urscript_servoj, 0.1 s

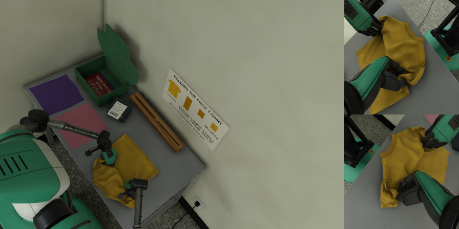R joints 38 41 -57 102 59 -78 -37, 392 -137 21, -3 -39 -92, 7 92 -39, 9, tips 15 33 125, 21 57 125, 4 57 125, -13 58 122, -28 60 109. L joints 42 41 -63 103 61 -76 -32, 387 120 25, -4 38 -93, -9 92 38, 8, tips 17 -34 125, 21 -57 125, 4 -57 125, -13 -58 122, -27 -60 109. Torso joints 323. Base. Camera 45 -425 1534, 48 31 -82, 74 -64 19
servoj([0.6625, 0.7122, -0.9937, 1.7878, 1.0287, -1.3696, -0.6426]) # right
rq_move(230) # right
set_thumb([0.015, 0.033, 0.125]) # right
set_index([0.021, 0.057, 0.125]) # right
set_middle([0.004, 0.057, 0.125]) # right
set_ring([-0.013, 0.058, 0.122]) # right
set_little([-0.028, 0.060, 0.109]) # right
servoj([0.7356, 0.7192, -1.0919, 1.8059, 1.0581, -1.3278, -0.5587]) # left
rq_move(233) # left
set_thumb([0.017, -0.034, 0.125]) # left
set_index([0.021, -0.057, 0.125]) # left
set_middle([0.004, -0.057, 0.125]) # left
set_ring([-0.013, -0.058, 0.122]) # left
set_little([-0.027, -0.060, 0.109]) # left
set_torso([0.323])
set_base([0.000, 0.000, 0.0000])

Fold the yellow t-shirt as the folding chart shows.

servoj([0.6633, 0.7123, -0.9934, 1.7884, 1.0291, -1.3705, -0.6421]) # right
rq_move(227) # right
set_index([0.021, 0.060, 0.125]) # right
set_middle([0.004, 0.060, 0.125]) # right
set_ring([-0.013, 0.060, 0.122]) # right
set_little([-0.028, 0.062, 0.109]) # right
rq_move(220) # left
set_thumb([0.016, -0.033, 0.124]) # left
set_index([0.022, -0.060, 0.125]) # left
set_middle([0.004, -0.061, 0.125]) # left
set_ring([-0.013, -0.060, 0.122]) # left
set_little([-0.027, -0.063, 0.109]) # left
